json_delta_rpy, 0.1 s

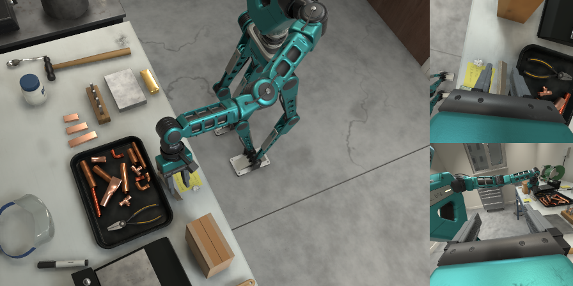R 352 -158 1171, -6 100 -7, 100 6 0, 94. L 603 486 963, 2 40 -92, 99 8 6, 40. Camera 824 953 2168, -28 -40 -87, -90 42 9

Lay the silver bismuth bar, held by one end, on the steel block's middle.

{"left": {"position": {"x": 1.4, "y": 3.8, "z": -10.7}, "rotation": {"roll": 0.2, "pitch": -0.4, "yaw": -0.3}}}
